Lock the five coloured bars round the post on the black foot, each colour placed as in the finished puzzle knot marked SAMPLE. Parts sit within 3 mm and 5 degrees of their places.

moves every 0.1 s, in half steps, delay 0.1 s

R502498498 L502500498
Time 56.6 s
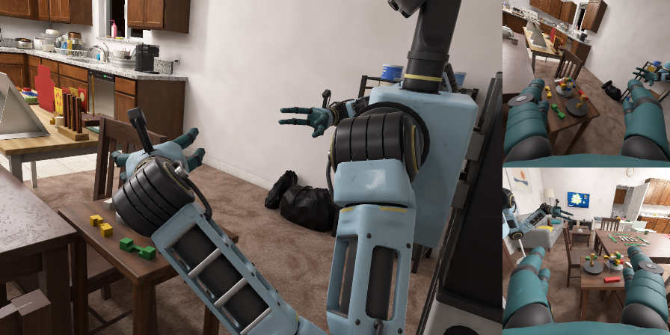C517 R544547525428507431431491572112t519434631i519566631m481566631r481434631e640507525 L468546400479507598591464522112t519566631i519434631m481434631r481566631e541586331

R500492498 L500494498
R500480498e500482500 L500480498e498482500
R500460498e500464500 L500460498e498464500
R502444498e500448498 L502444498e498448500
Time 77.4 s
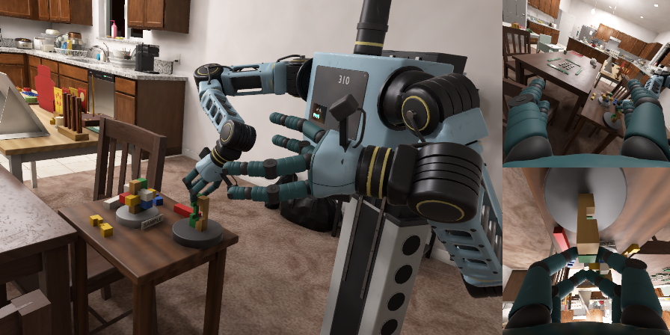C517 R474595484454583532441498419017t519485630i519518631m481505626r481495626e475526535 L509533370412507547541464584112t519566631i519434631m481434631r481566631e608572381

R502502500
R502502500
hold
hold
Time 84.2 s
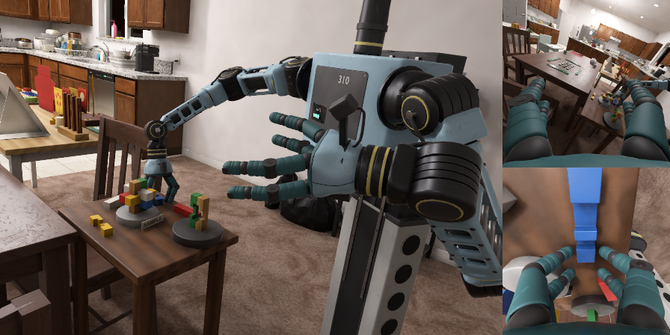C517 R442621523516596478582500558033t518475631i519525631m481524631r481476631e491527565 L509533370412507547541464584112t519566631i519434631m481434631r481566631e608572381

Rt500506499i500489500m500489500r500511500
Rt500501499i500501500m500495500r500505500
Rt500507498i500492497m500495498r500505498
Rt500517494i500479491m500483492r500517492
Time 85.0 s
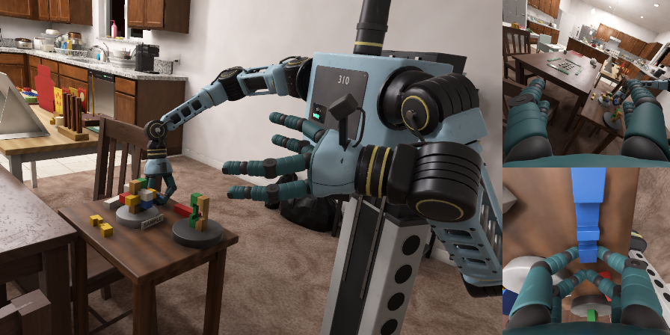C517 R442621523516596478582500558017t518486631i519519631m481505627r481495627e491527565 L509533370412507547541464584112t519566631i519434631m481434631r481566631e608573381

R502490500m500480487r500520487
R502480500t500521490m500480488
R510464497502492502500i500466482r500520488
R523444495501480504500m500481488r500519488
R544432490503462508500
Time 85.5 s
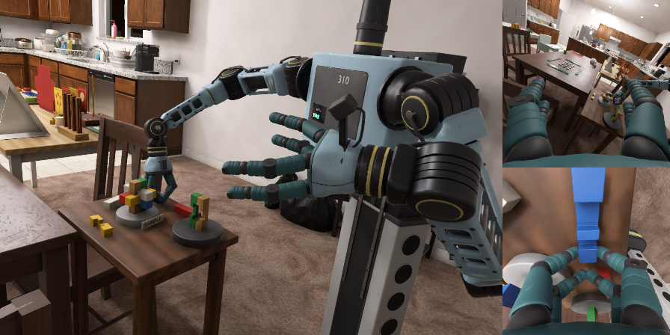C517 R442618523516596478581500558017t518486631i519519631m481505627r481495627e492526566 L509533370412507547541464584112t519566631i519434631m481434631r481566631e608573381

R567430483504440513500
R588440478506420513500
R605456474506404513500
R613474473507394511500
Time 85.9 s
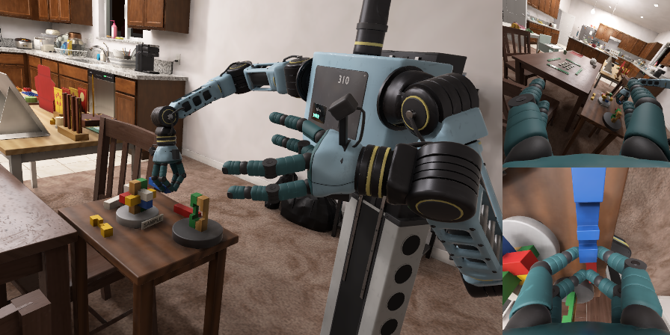C517 R451608521515598485562503579017t518486631i519519631m481505627r481495627e498521572 L509533370412507547541464584112t519566631i519434631m481434631r481566631e608573381

R617486472507390507500
R619494470508388503500
R621498471508388499500
R621500471507388495500
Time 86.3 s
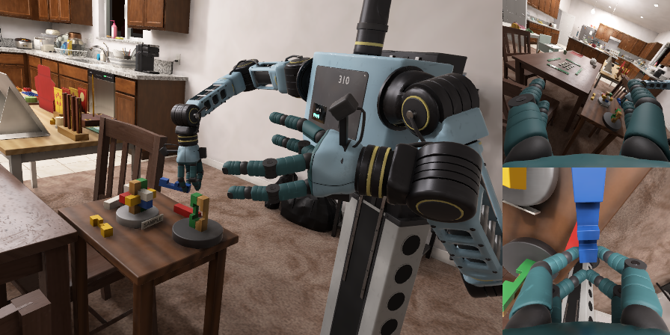C517 R469605517514599498506501600017t518486631i519519631m481505627r481495627e503520575 L509533370412507547541464584112t519566631i519434631m481434631r481566631e608573381

R619500472507388491500
R611502471508396489500
R595504469508406489500t500520491e460518468
R571508468506426489500
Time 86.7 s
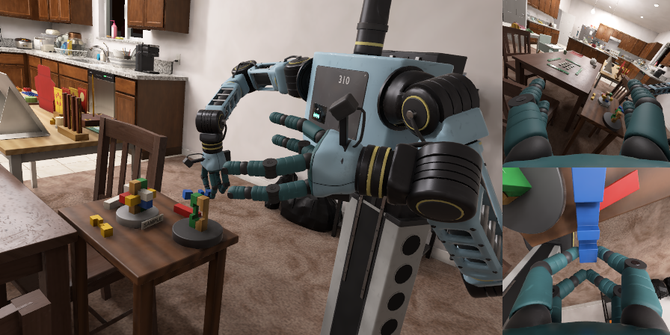C517 R489605513514598512447498584017t518486631i519519631m481505627r481495627e501522574 L509533370412507547541464584112t519566631i519434631m481434631r481566631e608572381

R543512468503448490500
R520514473501470492500
R505512480501486496500
hold
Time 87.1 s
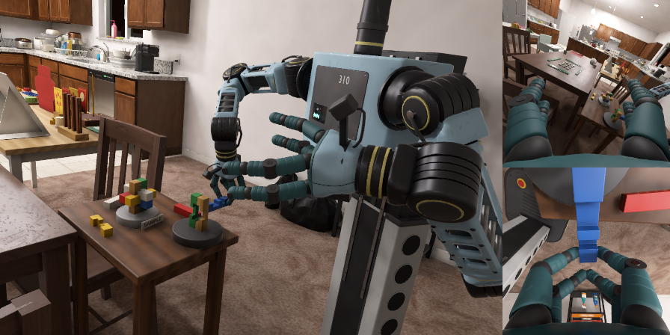C517 R497607508514597519421499561017t518486631i519519631m481505627r481495627e494525568 L509533370412507547541464584112t519566631i519434631m481434631r481566631e608572381

R501504496
hold
hold
hold
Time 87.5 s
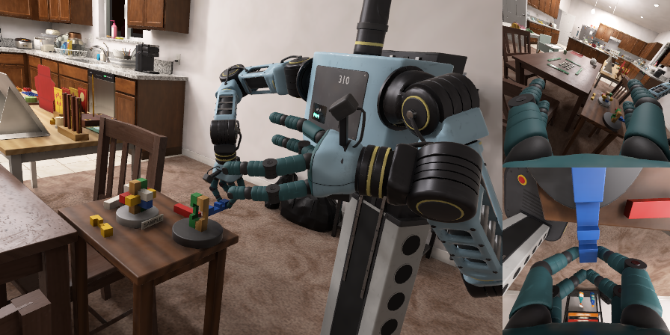C517 R497608506514597520420500559017t518486631i519519631m481505627r481495627e493526566 L509533370412507547541464584112t519566631i519434631m481434631r481566631e608572381

R500498500
R500498498
R499500496502500502500
R497500492
R495500489501500504500
R496500487501500504500
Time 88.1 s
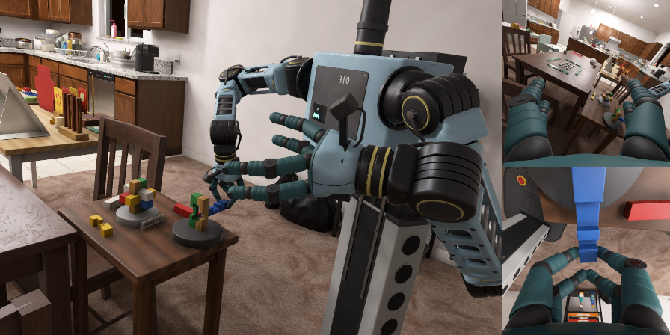C517 R497608505514597521420499559017t518486631i519519631m481505627r481495627e491527565 L509533370412507547541464584112t519566631i519434631m481434631r481566631e608572381

R496500487501500504500
R495500489
R495500491
R495500491
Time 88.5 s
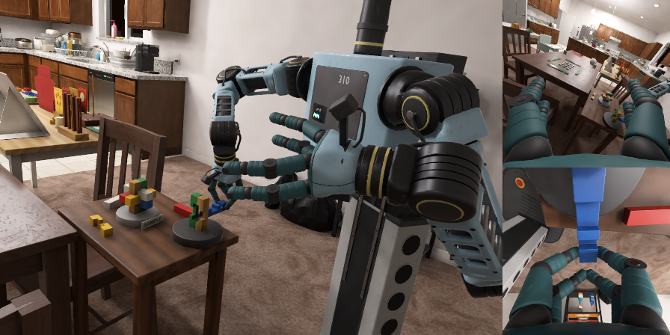C517 R496608504512597521420497559017t518486631i519519631m481505627r481495627e490527563 L509533370412507547541464584112t519566631i519434631m481434631r481566631e608572381

R495500491
R493500491
R493500491
R493498491
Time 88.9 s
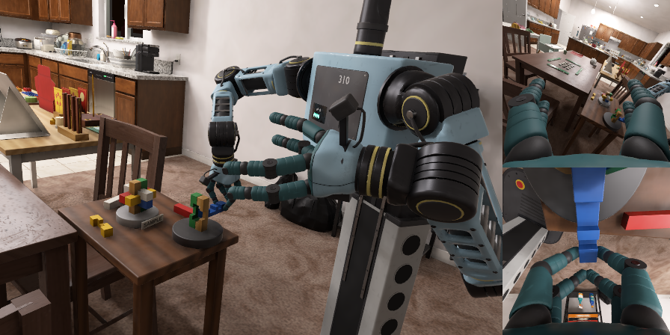C517 R495608502512597522420497559017t518486631i519519631m481505627r481495627e489528561 L509533370412507547541464584112t519566631i519434631m481434631r481566631e608572381

R493498489
R493498489
R493500489
R491500489
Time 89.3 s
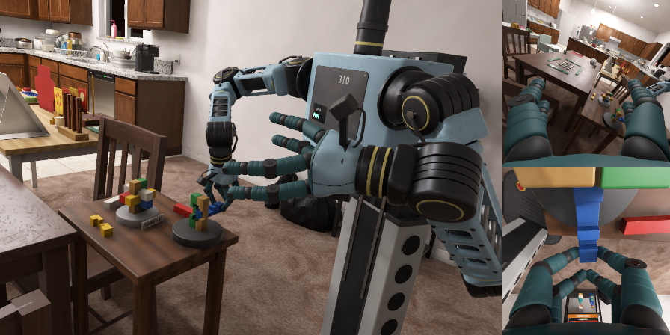C517 R493608500512597521420497559017t518486631i519519631m481505627r481495627e488528560 L509533370412507547541464584112t519566631i519434631m481434631r481566631e608572381

R491500489
R491498489
R493498489t500519492i500466481m500481489r500519489
R493498489
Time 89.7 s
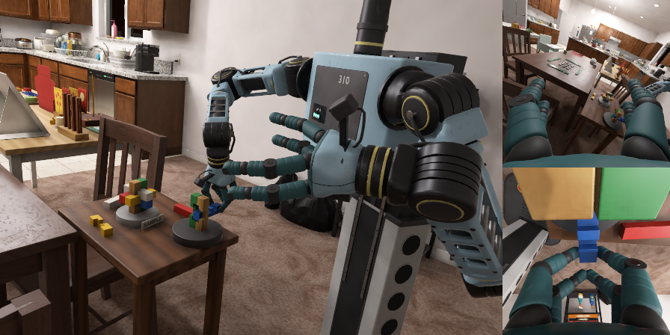C517 R492608498512597522420497559017t518486631i519519631m481505627r481495627e486528558 L509533370412507547541464584112t519566631i519434631m481434631r481566631e608572381

R493500489
R491500489
R491500489
R491498489
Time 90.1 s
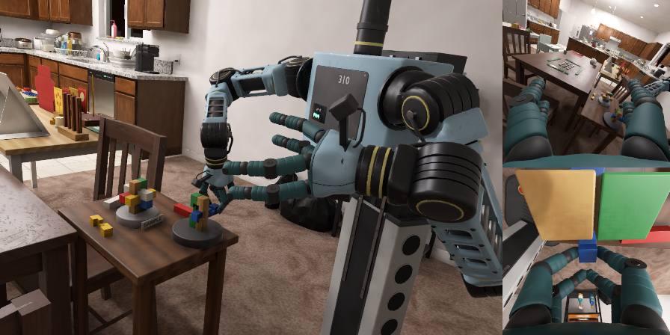C517 R490608496512597522420497559017t518485631i519518631m481505627r481495627e485529556 L509533370412507547541464584112t519566631i519434631m481434631r481566631e608572381

R493498489t500519492i500467482m500482489r500518489
R493498489
R493500489i500468482m500483490r500517490
R491500489
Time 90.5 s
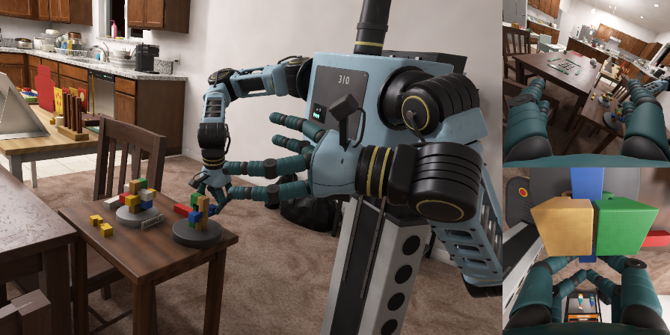C517 R489608494512597522420497559017t518485631i519518631m481505627r481495627e484529555 L509533370412507547541464584112t519566631i519434631m481434631r481566631e608572381

R491500489
R493500489
R495502491
R495502493
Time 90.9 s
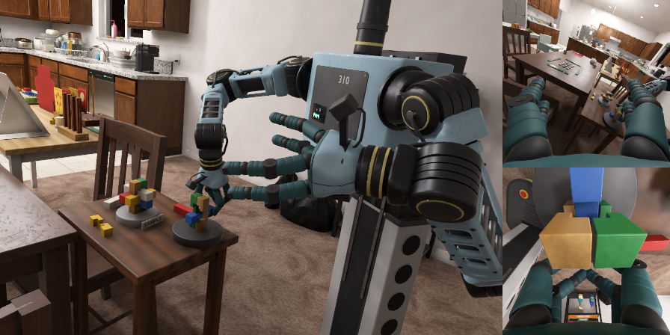C517 R487608493512597522420497559017t518485631i519518631m481505627r481495627e483530553 L509533370412507547541464584112t519566631i519434631m481434631r481566631e608572381

R497502495
hold
R500500498
hold
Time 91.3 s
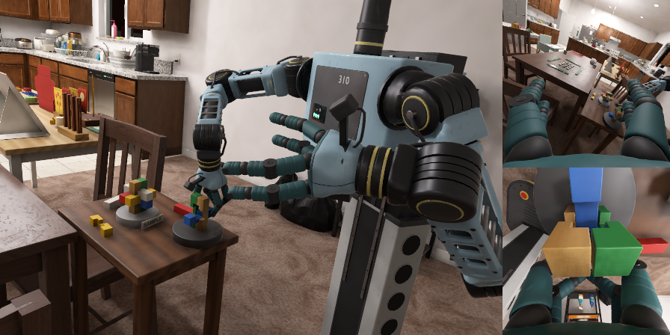C517 R487609491512597522420497559017t518485631i519518631m481505627r481495627e482530552 L509533370412507547541464584112t519566631i519434631m481434631r481566631e608572381

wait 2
R502500500t500510496i500483493m500491495r500509495
Rt500499500i500499500m500499500r500499500
Rt500498500i500502500m500502500r500498500
Rt500496500i500504500m500504500r500496500
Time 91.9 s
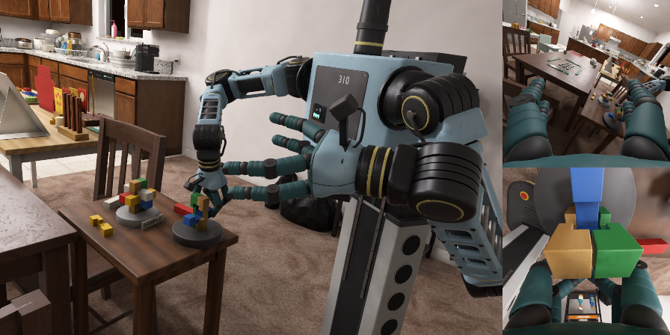C517 R487609491512597521420497559020t518483631i519520631m481506628r481493628e482530552 L509533370412507547541464584112t519566631i519434631m481434631r481566631e608572381

R502496502t500490499i500510499m500513501r500488501
R502490502t500478499i500522499m500527503r500474503
R502478502t500471500i500530500m500537503r500463503
R502462500t500466500i500536500m500542502r500458502
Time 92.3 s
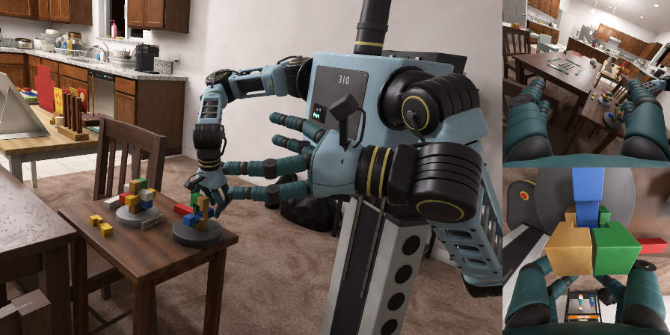C517 R487608491512597521420497559051t518467631i519534631m481524630r481476630e482530552 L509533370412507547541464584112t519566631i519434631m481434631r481566631e608572381

R500436500t500475500i500524500m500531501r500469501
R498410500t500484499i500515499m500522499r500478499
R488392498497500506500e502456516
R474386496494500513500t500498500e503450519
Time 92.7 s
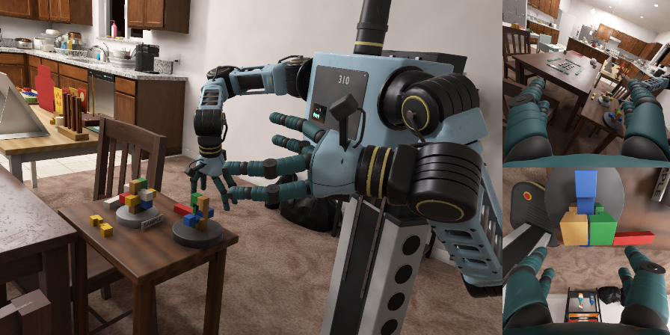C517 R486597491511597521420497559111t518436631i519563631m481561632r481439632e483527554 L509533370412507547541464584112t519566631i519434631m481434631r481566631e608572381

R445404490484502528500
R413430484474502541500
R382460477464504554500
R362482475457504561500
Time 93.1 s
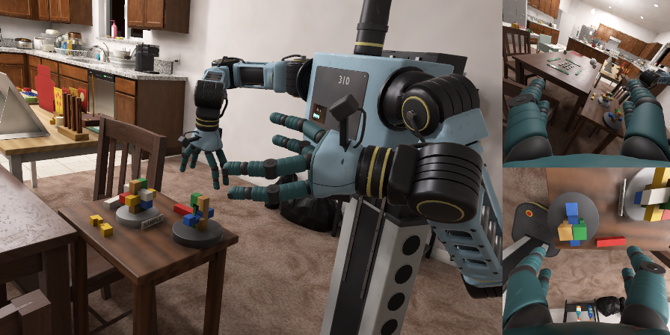C517 R476583489496599511421490561112t518435631i519565631m481564631r481436631e484520558 L509533370412507547541464584112t519566631i519434631m481434631r481566631e608573381

R350492473457506559500
R345496470461506549500
R339498469470506530500
R335498469481506507500e467498459
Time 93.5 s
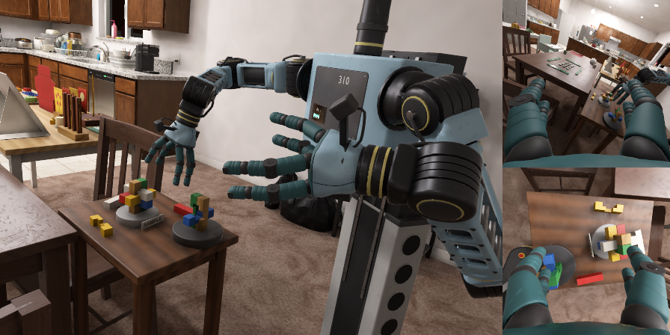C517 R451581483468594490428482567112t518436631i519565631m481564631r481436631e488520562 L509533370412507547541465584112t519566631i519434631m481434631r481566631e608573381

R335500467490506488500
R337502467495508475500
R355516468498508471500
R377536473498506473500
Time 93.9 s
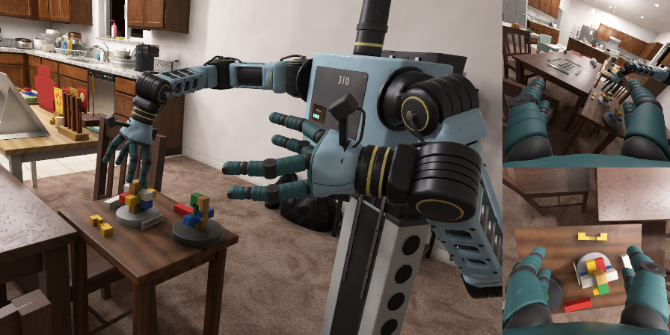C517 R425582478474596486429491570112t518436631i519565631m481564631r481436631e481520552 L509533370412507546541464584112t519566631i519434631m481434631r481566631e608573381

R414572480499504482500
R447604489
R475620494
R490620499
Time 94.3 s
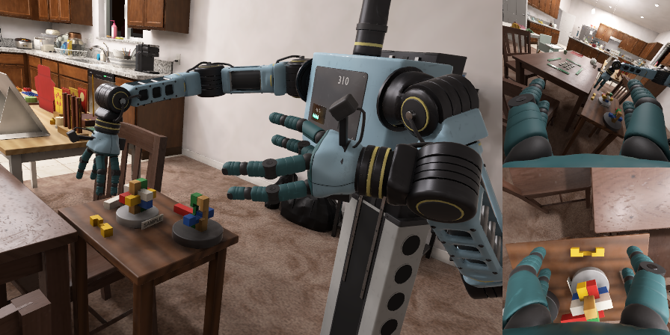C517 R411594474485598486430500572112t518436631i519565631m481564631r481436631e474525535 L509533370412507546541464584112t519566631i519434631m481434631r481566631e608573381

R498594502500500502500
R502566502
R502536502
hold
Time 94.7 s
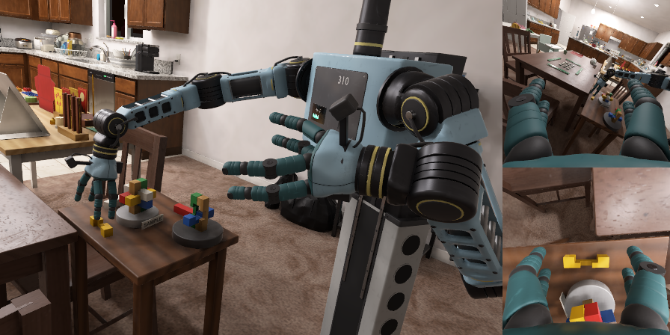C517 R410608474485598486431500572112t518436631i519565631m481564631r481436631e475532529 L509533370412507547541464584112t519566631i519434631m481434631r481566631e608573381

hold
hold
hold
R502508502
R502518502
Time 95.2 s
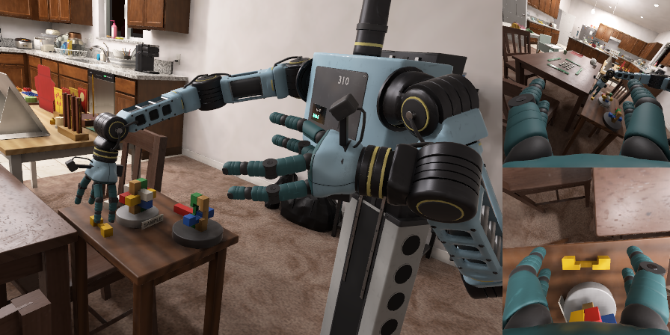C517 R410610474485598486431500572112t518436631i519565631m481564631r481436631e475533528 L509533370412507547541464584112t519566631i519434631m481434631r481566631e608573381

R502534500
R502548500
R502548500
R502542502
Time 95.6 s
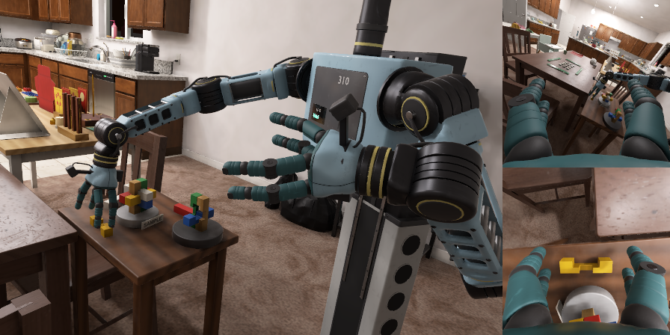C517 R410615474485598486431500572112t518436631i519565631m481564631r481436631e475535526 L509533370412507547541464584112t519566631i519434631m481434631r481566631e608573381

R502530500
R502518502
hold
hold
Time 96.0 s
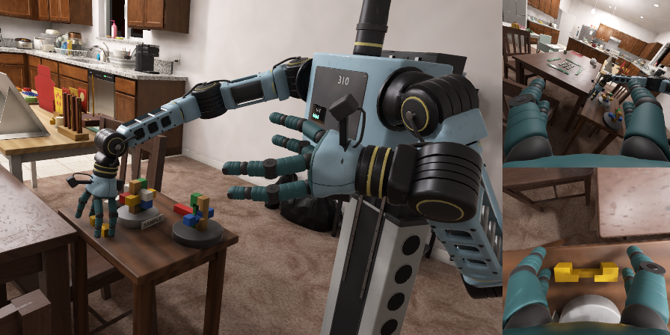C517 R410621474485598486430500572112t518436631i519565631m481564631r481436631e476538524 L509533370412507547541464584112t519566631i519434631m481434631r481566631e608573381

R502500500
hold
hold
Rt500512500i500488500m500488500r500512500
Rt500506502i500490503m500490503r500510503
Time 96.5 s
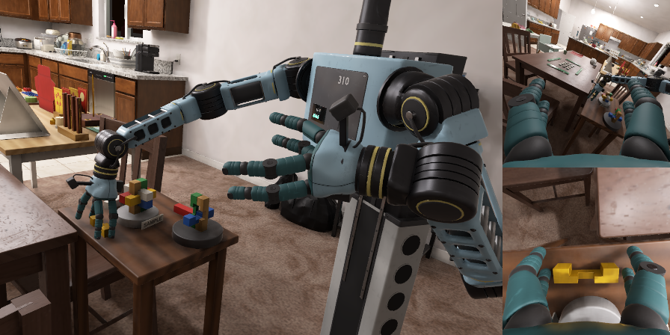C517 R410621474485598486431500572112t518436631i519565631m481564631r481436631e476538523 L509533370412507547541464584112t519566631i519434631m481434631r481566631e608573381

Rt500502500i500497500m500497500r500503500
Rt500502499i500498499m500498499r500502499
Rt500501498i500499498m500500498r500500498
Rt500503499i500498499m500498499r500502499
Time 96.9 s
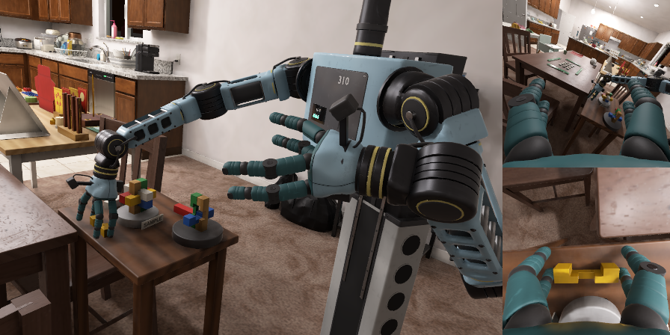C517 R410621474485598486431500572097t518443632i519557632m481556632r481444632e476538523 L509533370412507547541464584112t519566631i519434631m481434631r481566631e608573381

Rt500502500i500498500
Rt500512502i500483502m500483502r500517502
Rt500521501i500468500m500468500r500532500
Rt500521500i500467499m500465499r500535499
Rt500492498i500511498m500500499r500500499
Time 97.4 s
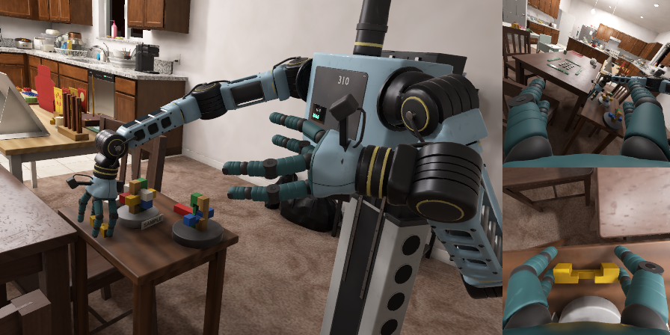C517 R410621474485598486431500572070t518455632i519542633m481553632r481447632e476538524 L509533370412507547541464584112t519566631i519434631m481434631r481566631e608573381

R502496500t500484499r500500499
R502490500
R502480502m500498500r500502500
R506460503
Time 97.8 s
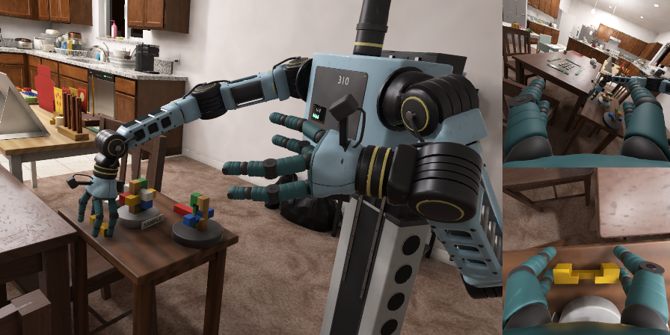C517 R410621474485598486431500572083t518449631i519548632m481555631r481445630e476538524 L509533370412507547541464584112t519566631i519434631m481434631r481566631e608573381

R510438503i500502500m500497501r500503501
R520410503500498500500m500496501
R530386504r500504501
R542372506500496498500
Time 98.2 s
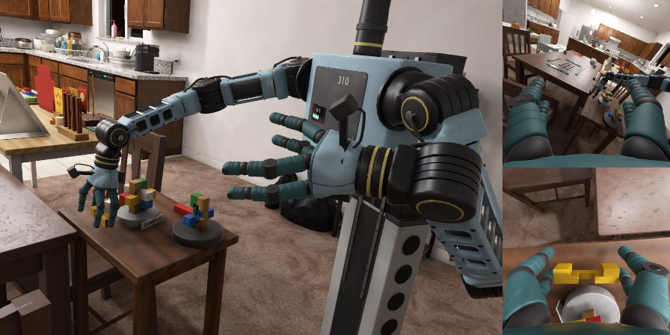C517 R411612474484598486430499572089t518447631i519553631m481555631r481445631e475534529 L509533370412507547541464584112t519566631i519434631m481434631r481566631e608573381

R554366506500496498500m500496501r500505501
R570378506500496498500m500495501
R590402509500494498500r500505501
R613432512500492498500r500505501
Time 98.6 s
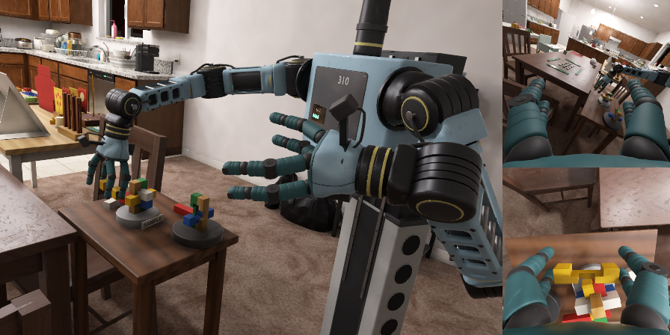C517 R419592475484598485429499570089t518447631i519553631m481555631r481446631e476525541 L509533370412507547541464584112t519566631i519434631m481434631r481566631e608573381

R634460513500490498500m500494501r500506501e532476571
R647480515501490496500
R658492514501488496500
R660502514501488496500m500493501
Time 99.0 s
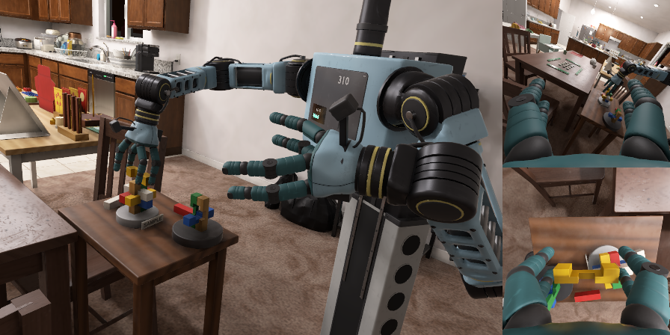C517 R438583476484597484426499567089t518447631i519553631m481554631r481446631e481520553 L509533370412507547541464584112t519566631i519434631m481434631r481566631e608573381

R660508514501488496500r500507501
R648516513500490498500
R632522512500490498500m500493501
R604524509
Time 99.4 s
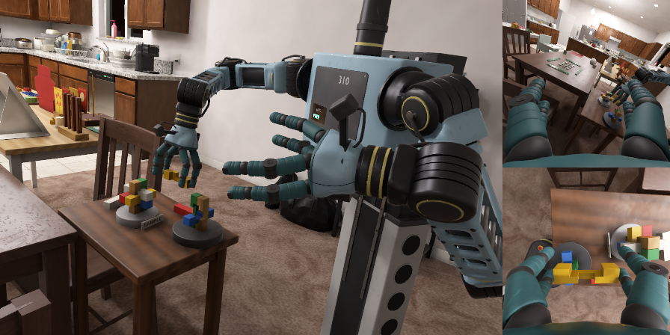C517 R463584479485598484422499562089t518447631i519553631m481554631r481446631e487520562 L509533370412507547541464584112t519566631i519434631m481434631r481566631e608573381

R572522506m500492501r500508501
R544514504
R522508503500498498500
Rm500492501
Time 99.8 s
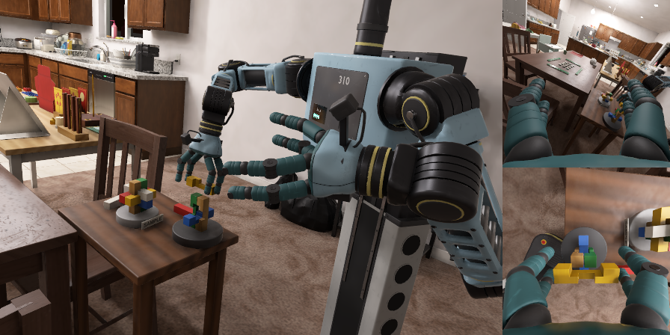C517 R477587480486598483420499560089t518447631i519553631m481554631r481446631e490522564 L509533370412507547541464584112t519566631i519434631m481434631r481566631e608573381

Rm500491501r500509501
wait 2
R502500500
R502502500m500491501
R502506500r500510501
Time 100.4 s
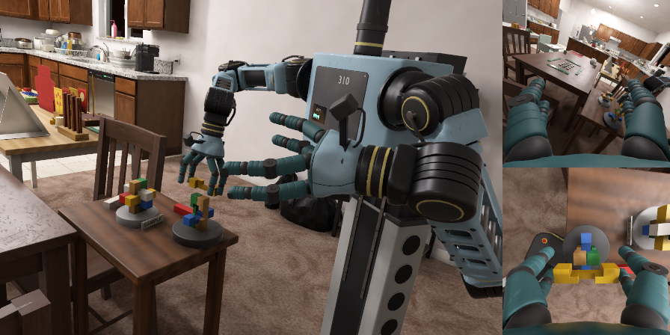C517 R478588480487598483420499559089t518447631i519553631m481554631r481446631e490522564 L509533370412507547541464584112t519566631i519434631m481434631r481566631e608573381

R502508500m500490501
R500510500
R500510500500500502500
R500510500r500510501
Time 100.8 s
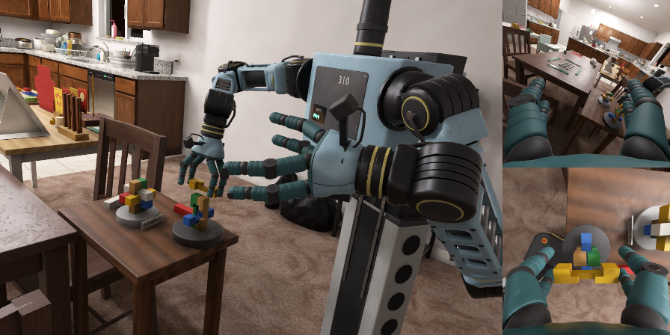C517 R478589480487598483420499559089t518447631i519553631m481554631r481446631e490522564 L509533370412507547541464584112t519566631i519434631m481434631r481566631e608573381

R502510500
R502510500m500489501
R502512502r500511501
R502512502
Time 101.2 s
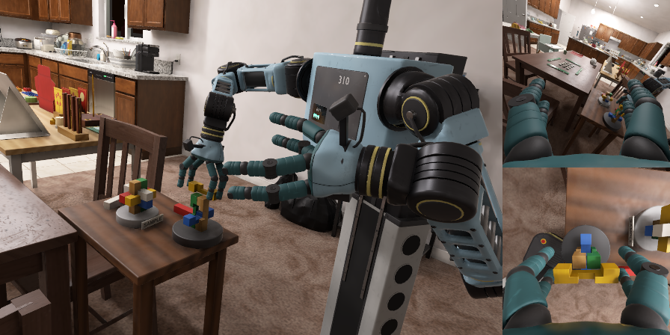C517 R477591480486598483420499559089t518447631i519553631m481554631r481446631e490523564 L509533370412507547541464584112t519566631i519434631m481434631r481566631e608573381

R502512502
R502512500
R502514500
R502514500
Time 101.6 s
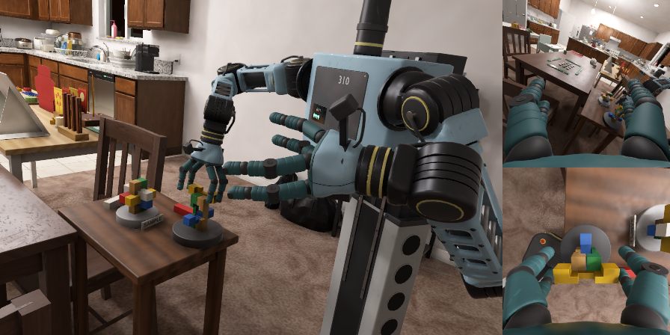C517 R477593480486598483420499559089t518447631i519553631m481554631r481446631e490524564 L509533370412507547541464584112t519566631i519434631m481434631r481566631e608573381

R502514500m500488501r500512501
R502512500e496496497
R502512500
R502514502m500488502
